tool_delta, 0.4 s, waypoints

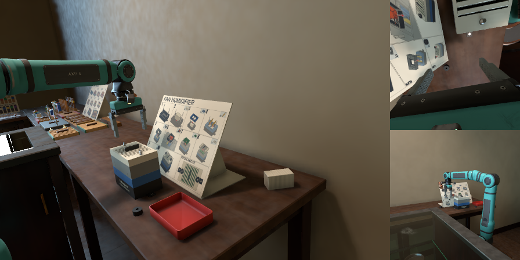R -275 246 957, 0 100 1, -75 0 -66, 110. Camera 407, -3 27 96, 100 10 0

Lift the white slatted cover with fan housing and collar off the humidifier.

R590571441499501507500
